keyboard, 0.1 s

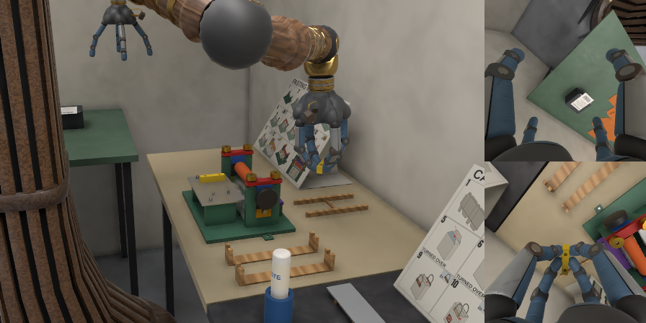R 203 415 1103, 9 100 -3, -37 6 93, 18, tips 0 -18 179, 20 2 178, 1 19 178, -19 -1 178. L -468 285 1948, 0 100 0, 31 0 -95, 195, tips 0 110 179, 110 0 179, 0 -110 179, -110 0 179. Base. Camera 605, 1 35 94, 100 -2 0

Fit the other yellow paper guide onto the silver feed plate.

R> a20 r1 w4 e4 x15
